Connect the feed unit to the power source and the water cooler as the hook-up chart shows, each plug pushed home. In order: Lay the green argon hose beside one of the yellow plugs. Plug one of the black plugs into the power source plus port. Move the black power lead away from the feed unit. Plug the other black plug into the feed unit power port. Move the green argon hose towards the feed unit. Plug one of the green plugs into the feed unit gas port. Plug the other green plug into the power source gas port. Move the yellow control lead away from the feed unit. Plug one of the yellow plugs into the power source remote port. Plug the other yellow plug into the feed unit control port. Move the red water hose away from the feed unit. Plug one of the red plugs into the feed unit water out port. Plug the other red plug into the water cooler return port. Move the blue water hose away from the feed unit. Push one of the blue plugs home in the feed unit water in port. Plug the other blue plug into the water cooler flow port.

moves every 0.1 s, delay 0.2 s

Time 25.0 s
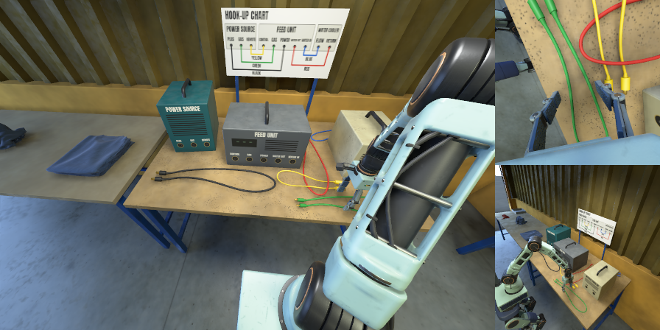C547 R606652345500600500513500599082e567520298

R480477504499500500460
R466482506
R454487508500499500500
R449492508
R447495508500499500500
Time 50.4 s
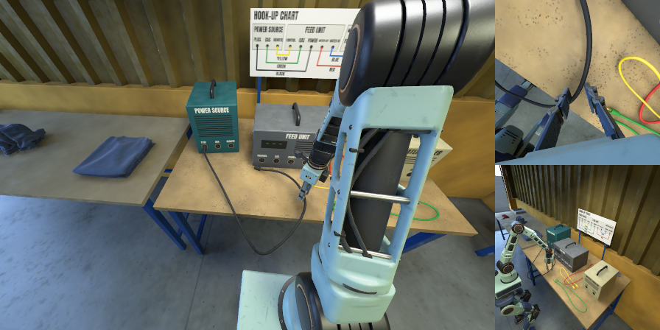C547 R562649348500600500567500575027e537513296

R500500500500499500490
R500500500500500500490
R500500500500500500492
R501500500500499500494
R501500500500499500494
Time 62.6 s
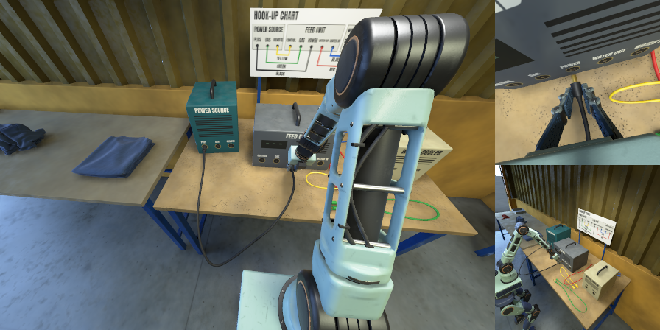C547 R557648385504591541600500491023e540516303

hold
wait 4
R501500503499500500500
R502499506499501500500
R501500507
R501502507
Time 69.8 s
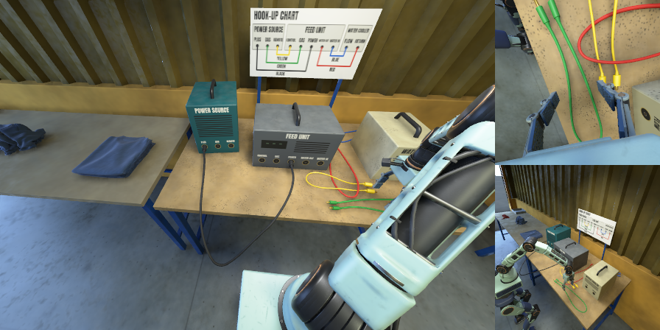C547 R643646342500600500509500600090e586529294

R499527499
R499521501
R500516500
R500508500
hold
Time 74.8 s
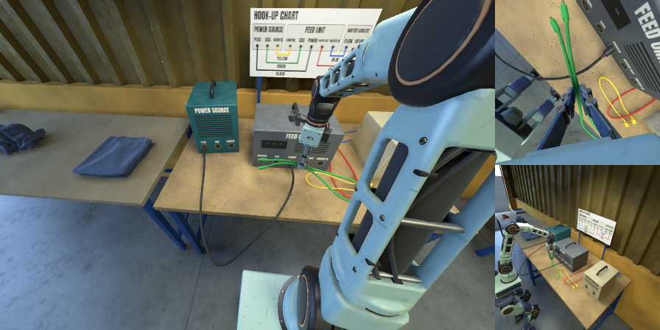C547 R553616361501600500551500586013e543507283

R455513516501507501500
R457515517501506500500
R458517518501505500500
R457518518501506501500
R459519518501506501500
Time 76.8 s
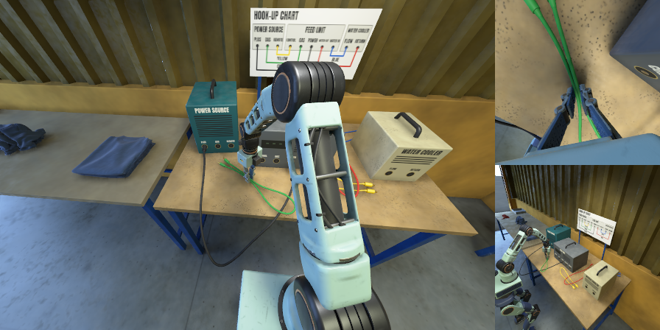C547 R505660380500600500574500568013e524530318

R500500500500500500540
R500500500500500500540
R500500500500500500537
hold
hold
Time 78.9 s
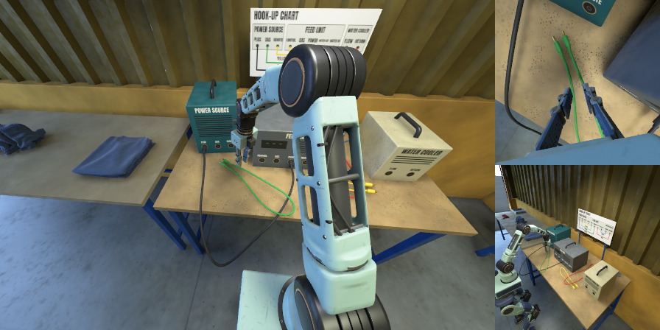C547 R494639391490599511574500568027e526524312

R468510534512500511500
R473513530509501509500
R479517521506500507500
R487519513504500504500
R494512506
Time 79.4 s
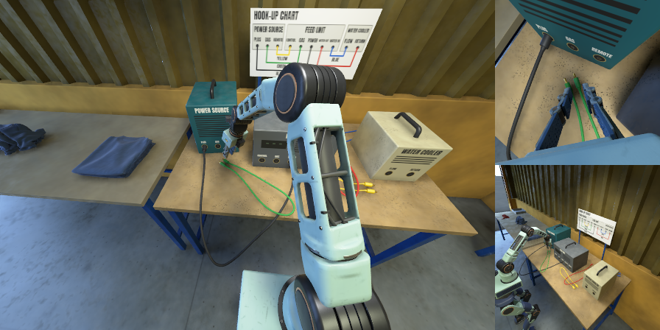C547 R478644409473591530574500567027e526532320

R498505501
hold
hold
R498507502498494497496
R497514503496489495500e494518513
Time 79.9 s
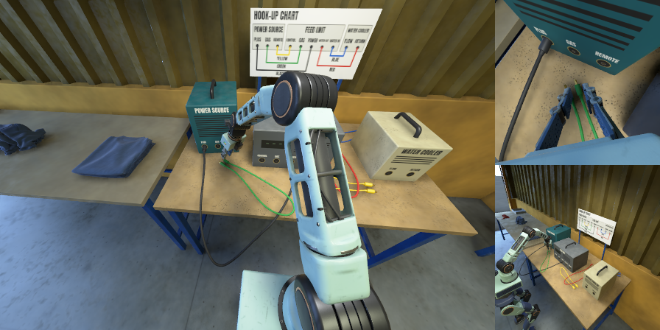C547 R475649411471590532574500567027e526536323

R498517503496492496500e494517511
R500514501499497499500e498510506
R500512499
R500513499
R500511500
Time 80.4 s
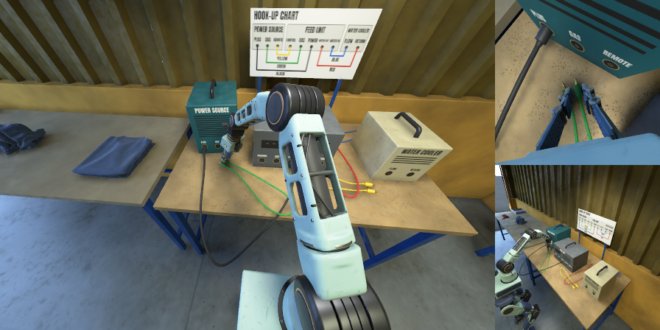C547 R475655412472593525566500575023e524542328

R500509500
R500506500
R499503499
hold
hold
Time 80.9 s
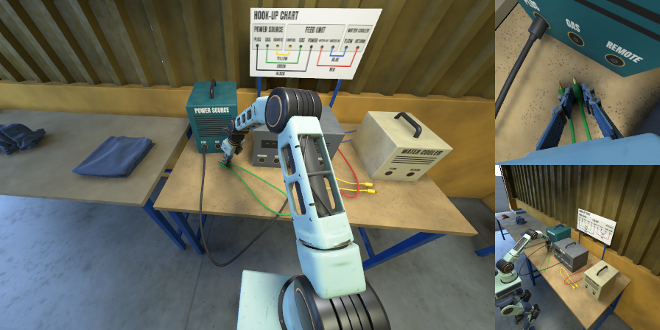C547 R475660412472593525566500575023e524545329

R500501500499500500490
R500501500499500500490
R500501500500500500478
hold
R499501500
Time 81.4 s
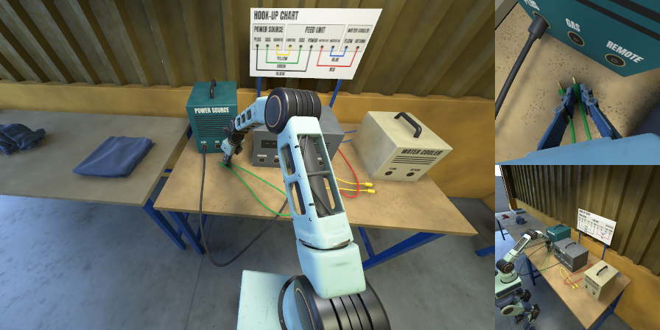C547 R475660412472593525566500575015e523545329

hold
hold
R500501500
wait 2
R500489500
R501477499500501500500
R503465496500505500500
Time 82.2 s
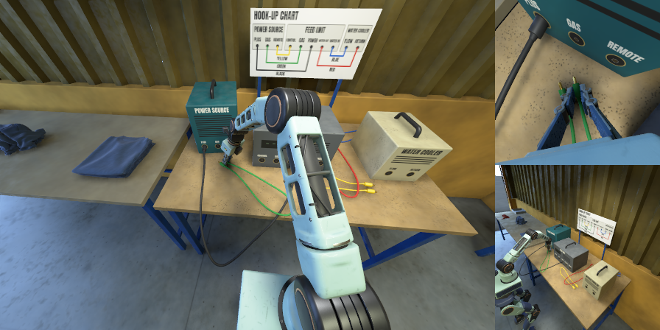C547 R474660412472593525566500575014e524544329

R506460492500508500500
R514459484499511500500
R522465475499513500500
R529477468499515499500
R534488464499517499500
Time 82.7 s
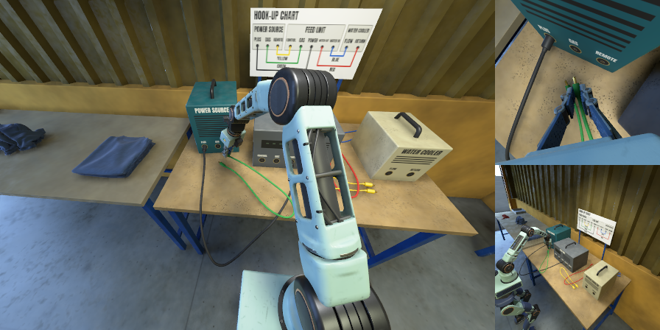C547 R478642408475593528574500567014e524532319

R539496466499518499500
R544499470499518499500
R547500476499518499500
R550501481499519499500
R551502484499519499500
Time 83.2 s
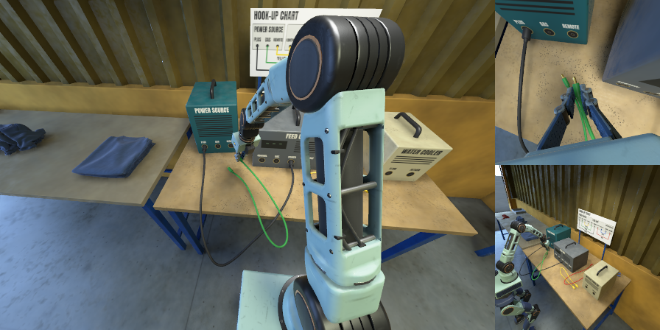C547 R497636390485593535591500540014e526516301

R552503485499518500500
R551506486499516500500
R548510489499515499500
R540515497499513499500
R530518506499510499500
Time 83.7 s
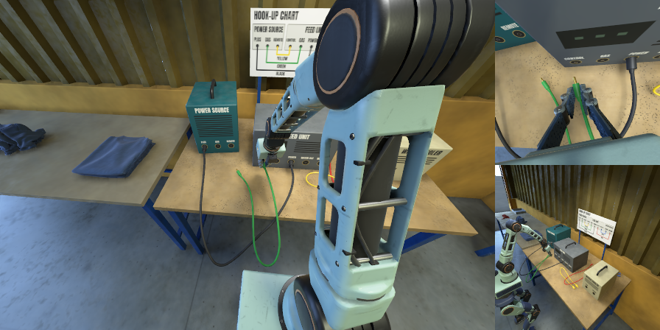C547 R524637380496593537600501508014e530510292

R519517514499507499500
R509514518500504500500
R504509517501502500500
R502506514
R500503508
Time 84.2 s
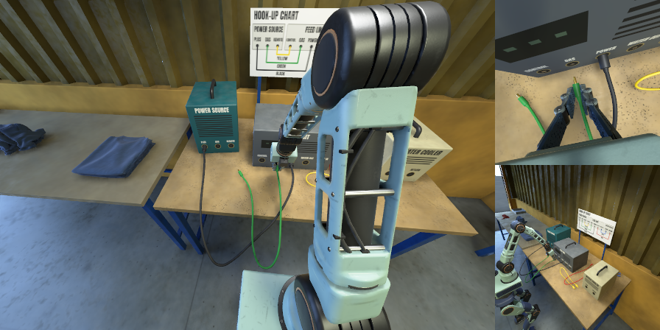C547 R538645384503593536600500491014e532515300

hold
hold
hold
R500500503499500500500
R501499507
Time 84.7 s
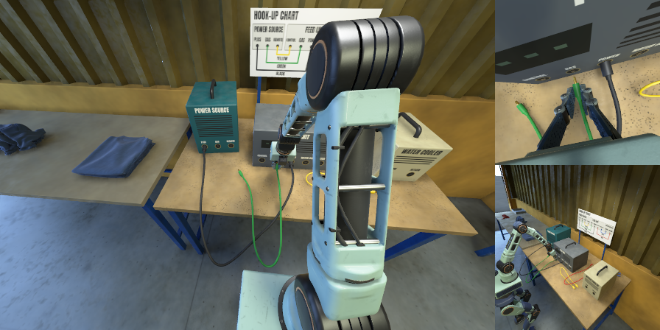C547 R539647388503593537600500490014e531517304

R501500507
R501503505
R500503504
R500502504
R500501503
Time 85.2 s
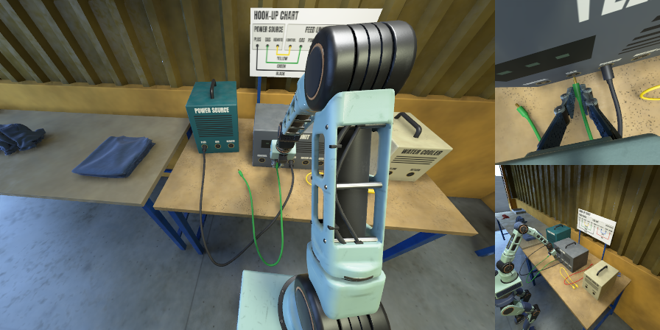C547 R539648390503593536600500490014e532518306

R500501503
R500500503
R500499503
hold
hold
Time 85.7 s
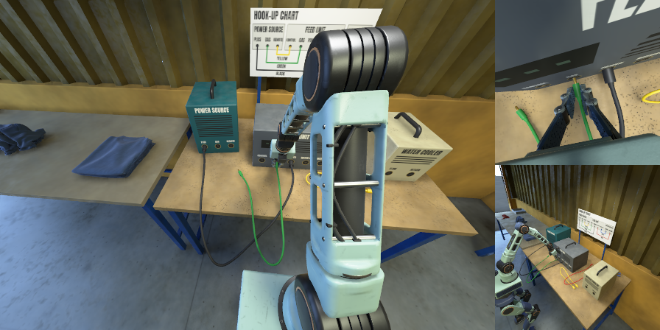C547 R539648392503593536600500490014e531519307

hold
R500499504
R500499506
R500499508
R500499509
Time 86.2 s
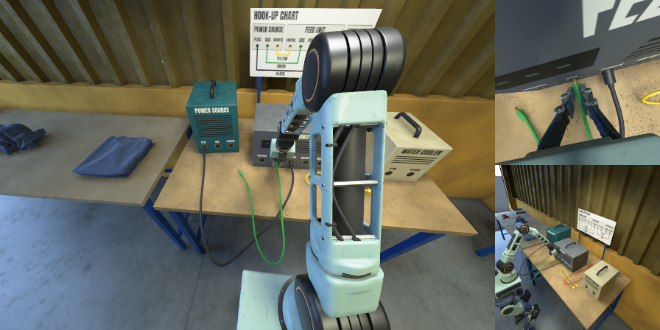C547 R540648393503593535600500490014e532520307

R500499509
R500499511
R501499512
R501499514
hold
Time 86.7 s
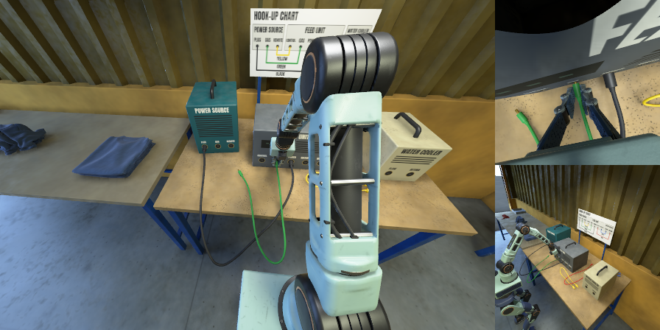C547 R540648395503594534600500490015e532521310

hold
hold
R500499505
R500500501503500500513
R500500500
hold
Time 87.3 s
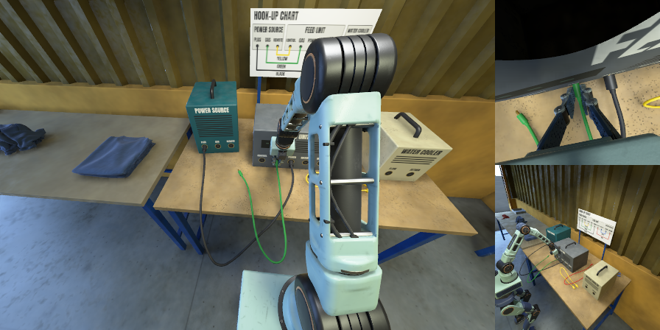C547 R540648396503594535600500490015e532521310

R500500499
R500499498
R499492494
R497484489
R490479485500497500500
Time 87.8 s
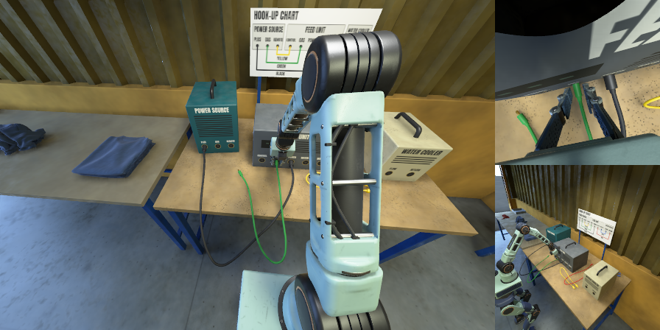C547 R540648395503593536600500490028e532521308

R481480484500493500500
R468486487500488500500
R458493491500485500500
R454500495500485500500
R454504499500484500500
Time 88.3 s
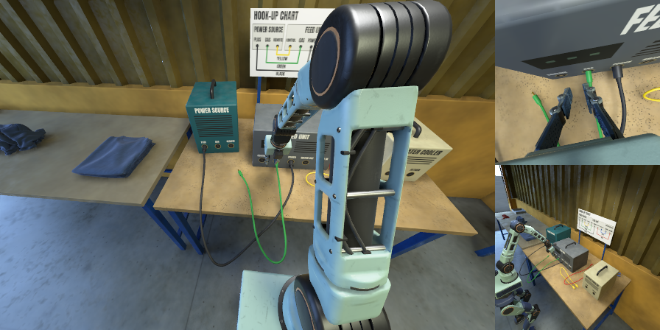C547 R529639388498593537600500503028e531514299

R453508501500484500500
R455509501500485500500
R458511500500487501500
R464513500501489501500
R475516501501493501500
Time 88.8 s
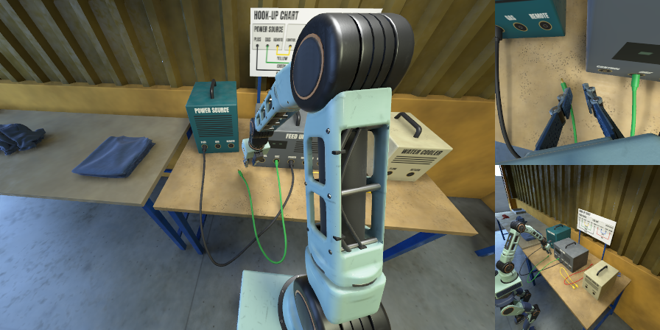C547 R504642388489593535595500532028e527516301

R485517501
R493512500500499500500
hold
hold
hold
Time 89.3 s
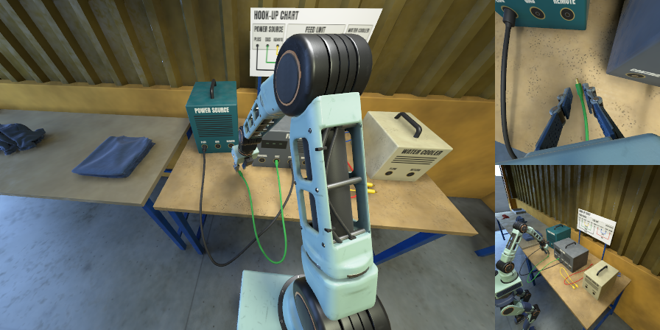C547 R494649388485593534592500540028e523521307

R500510501
R499520502
R499523502
R500519501
R500514500
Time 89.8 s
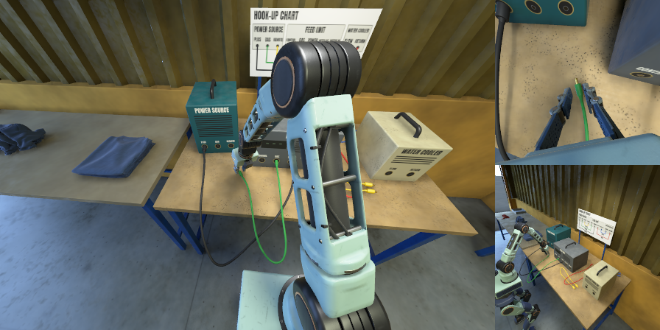C547 R494655389485593534592500540028e522523310

R500510500500500501472
R500505500
R501503500
hold
hold
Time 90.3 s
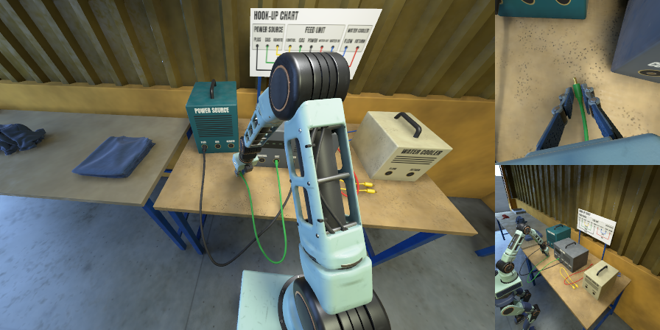C547 R494660389485593535592500540016e522526314

hold
hold
R499492499
R498480500499501500500
R495469503500503499500
R490467506500505499500
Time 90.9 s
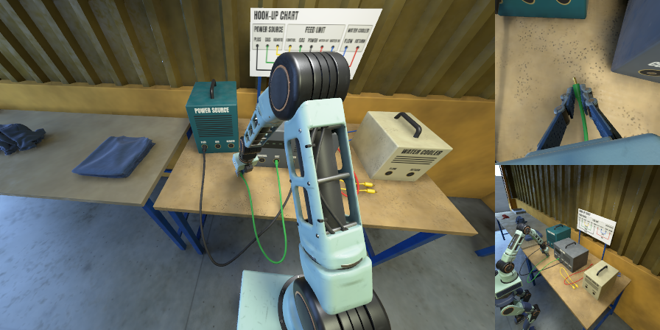C547 R494659389485593534592500540014e522526313

R477473513500508500500
R465480519499510500500
R458488523499512499500
R457492524500512499500
R460496524501511500500
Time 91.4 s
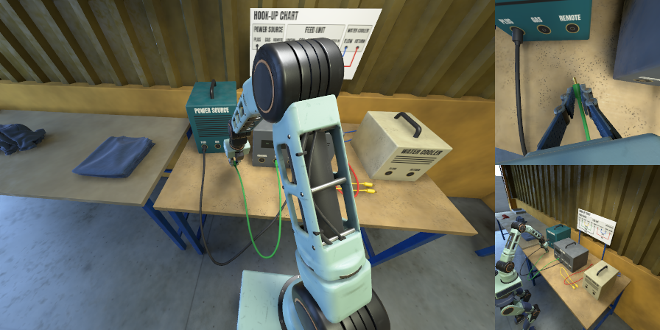C547 R484644394488593535596501529014e513523307

R464499526501511500500
R471503526501509500500
R479505525501506500500
R489507523501504501500
R494508520500503501500
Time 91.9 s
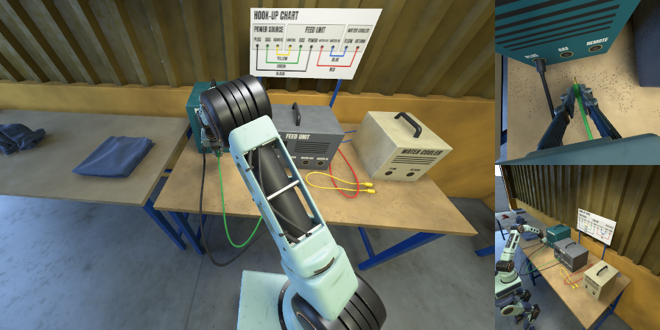C547 R464643408497593536600500509014e495536311

R497507516
R498505513
R500503507
hold
hold
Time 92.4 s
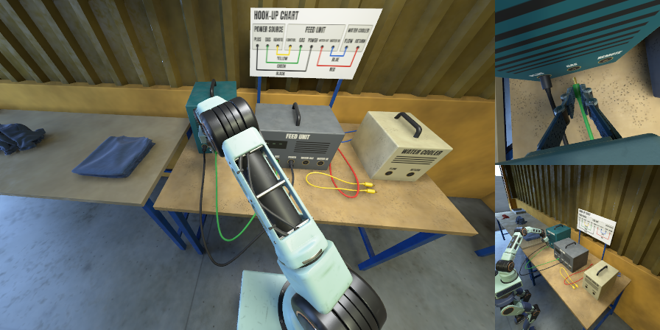C547 R460646418498593536600500505014e492547318

R500499500
R500500501
R501500504500501500500
R502500506
R501501507
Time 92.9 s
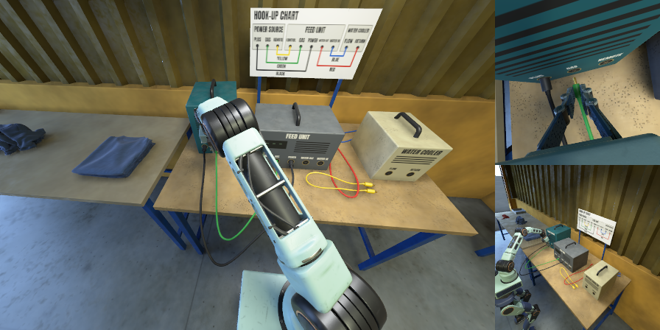C547 R461646419498593536600500505014e492548319

R500502506
R500503505
R500503504
R500501504
R500500503
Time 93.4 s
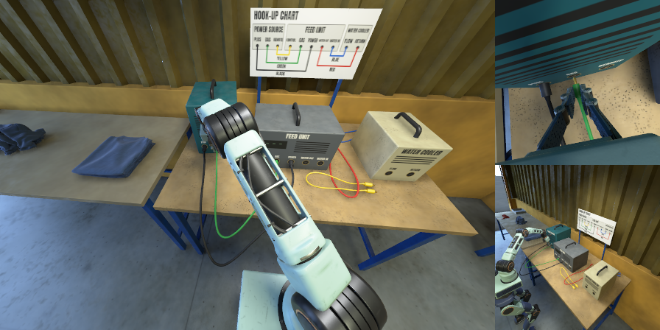C547 R461647422498593536600500504014e492551321

R500500503
R500499503
hold
hold
R499498503
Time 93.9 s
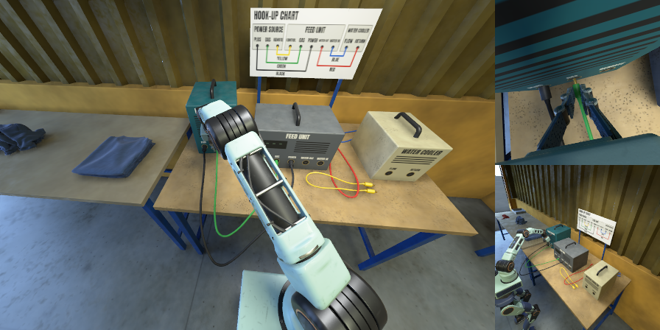C547 R461648424499593536600500504014e492553322

R499498506
R499498508
R499498509
R499498508
R499498510
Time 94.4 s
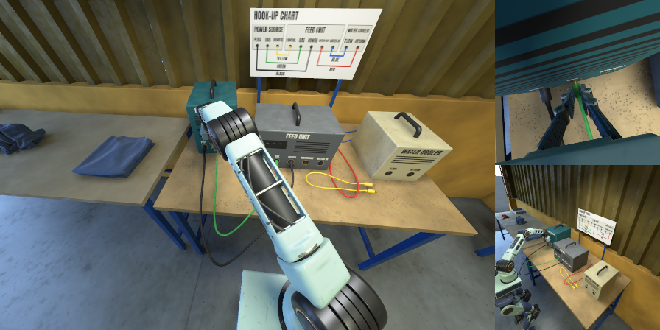C547 R461648425499594535600500504014e493555323

R499498512
R499498513
R499498511
hold
hold
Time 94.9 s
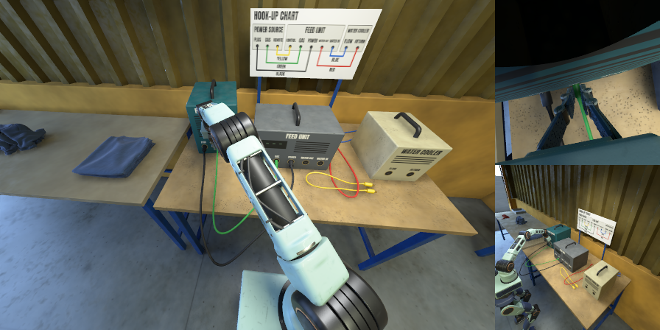C547 R461648428499594534600500504015e493558326

R499499504
R499499500503500501513
R500499500
R500499500
hold
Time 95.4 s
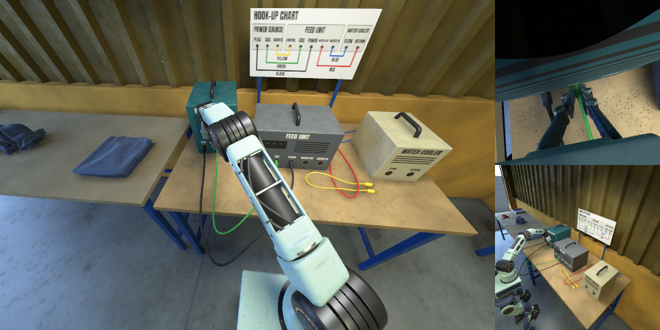C547 R461648427499593536600500503015e493557324

hold
hold
hold
hold
R500499498
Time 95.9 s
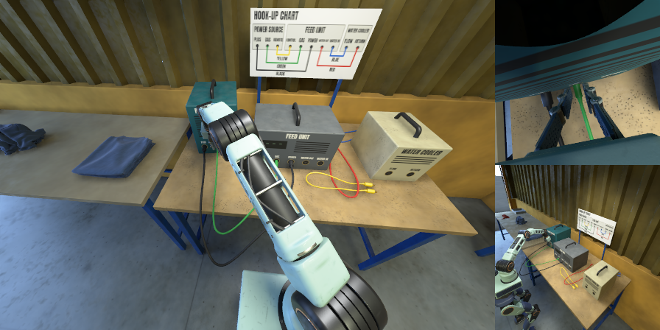C547 R461648427498593536600501504028e493556324

R501491493
R503481486500501499500
R509476476500505499500e496468478
R516477469499510500500e496464472
R525482465498514500500
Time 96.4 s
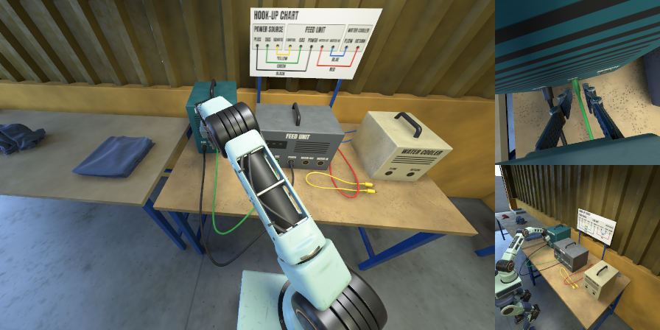C547 R462642423499593537600500502028e493551321

R533489463498516500500
R539495462498518499500
R541498464498519499500
R541500469498519499500
R542501473498519500500
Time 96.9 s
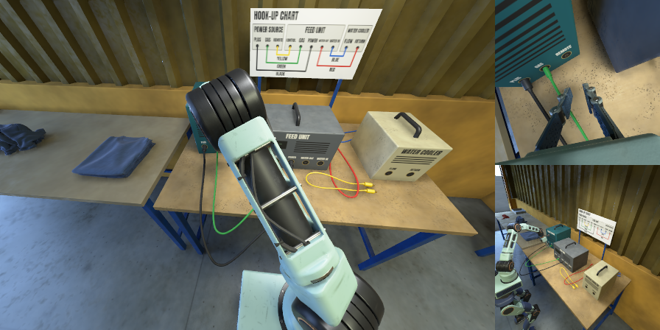C547 R478635403508594534597501474028e493532305

R542501476498519500500
R542501479498519500500
R542501483498519499500
R543501486498520500500
R542501488498519500500
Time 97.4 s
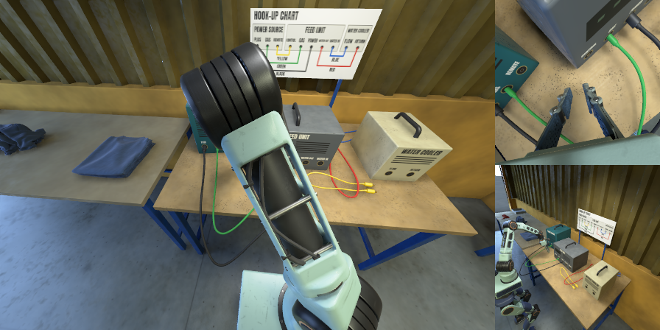C547 R500636389518595527581501442028e496523296

R544501489499519500500
R544501490499519500500
R544501491499519500500
R545501491499519501500
R545502490499519501500
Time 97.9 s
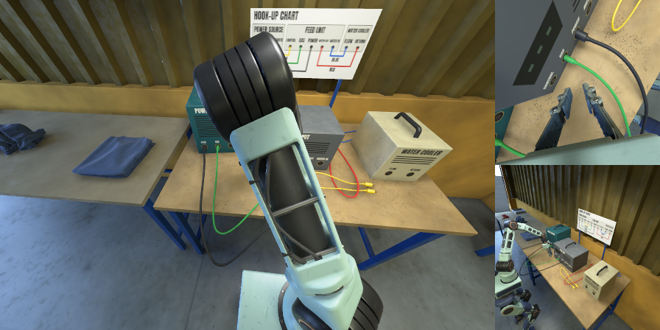C547 R524636382525595517556501417028e500521297

R546501490499519501500
R547501490499519501500
R550501489499519500500
R551502489500519500500
R552502489500517501500
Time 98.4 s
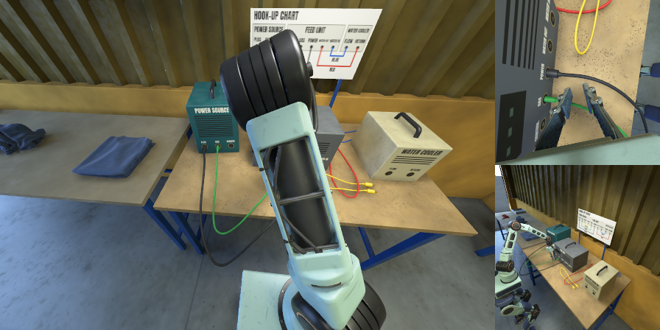C547 R549637376527596506522500402028e506522302

R553502489500516501500
R551504489500515501500e516507516
R544508490500513500500e515509516
R532514493500508500500e513509515
R521517495500504500500
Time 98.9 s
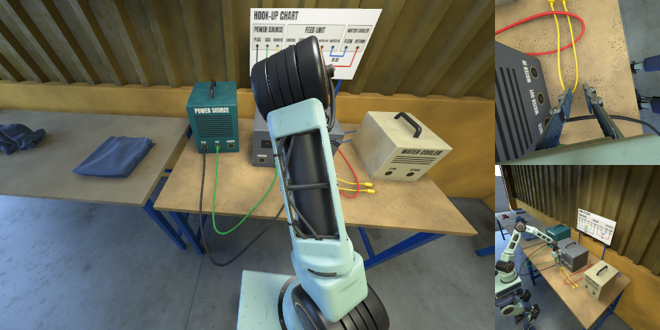C547 R577639370525597498491500400028e515524309

R509512498
hold
hold
hold
R499507503500507500500
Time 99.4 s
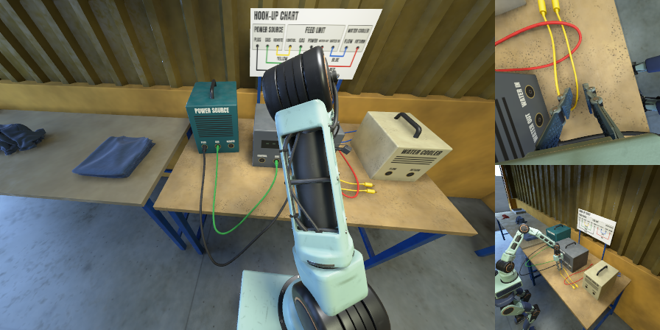C547 R585644368525597496486500401028e520528315

R498514505500513500500
R498518506500515499500
R498518505500514499500
R498522502500509500500
R500525501
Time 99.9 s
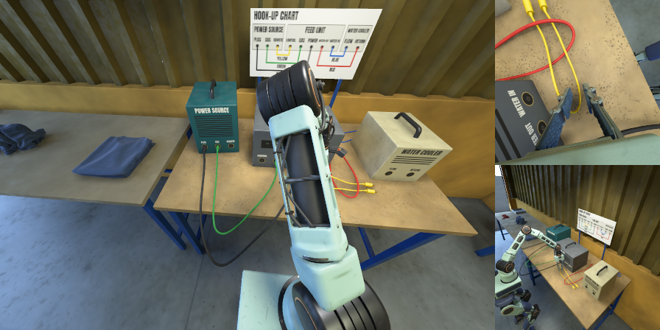C547 R584650370525597492468500405028e519533320

R500521500
R499515500
R500508500
hold
R500502499500500500490
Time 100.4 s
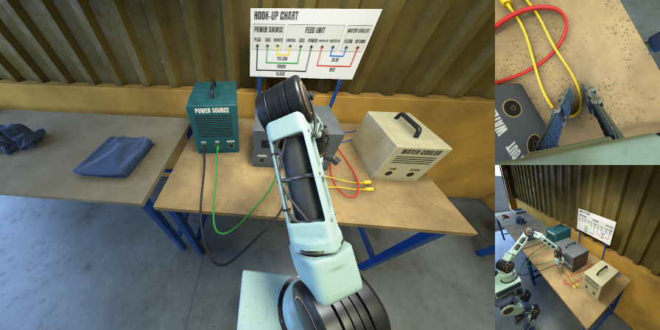C547 R584660371524597490463500407028e519541325

R500502499500500500490
R500502499499500500490
R500502498499500500482
hold
hold
